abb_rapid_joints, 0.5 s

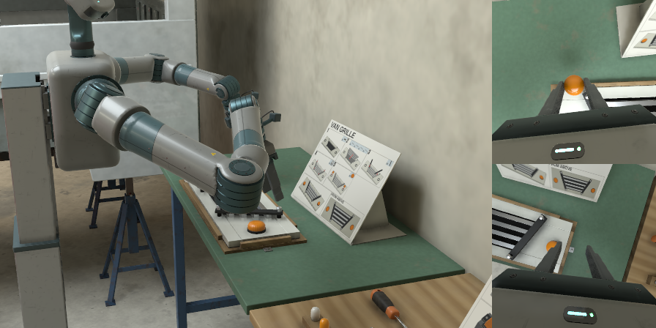R joints 62 53 -60 135 -115 98 63, 523 -244 167, 33 5 -94, 15 -99 0, 61. L joints 80 54 -90 112 -117 76 67, 638 304 110, 34 3 -94, 9 -100 0, 50. Torso joints 815. Base. Camera -61 -1851 816, 29 90 -32, 95 -30 -1
T_ROB_R: MoveAbsJ [61.8,53.1,-59.7,134.6,-115.3,98.0,63.5], vmax, fine, tool0;
T_ROB_R: g_MoveTo 61.2;
T_ROB_L: MoveAbsJ [80.1,53.8,-90.1,112.2,-116.9,76.2,67.2], vmax, fine, tool0;
T_ROB_L: g_MoveTo 49.9;
Set_torso [815.4];
Set_base [0.0,0.0,0.0];

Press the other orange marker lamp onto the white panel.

T_ROB_R: MoveAbsJ [57.7,64.6,-56.7,127.4,-113.8,87.7,48.8], vmax, fine, tool0;
T_ROB_L: MoveAbsJ [75.7,65.3,-91.1,132.1,-123.3,79.7,79.7], vmax, fine, tool0;
T_ROB_L: g_MoveTo 40.1;
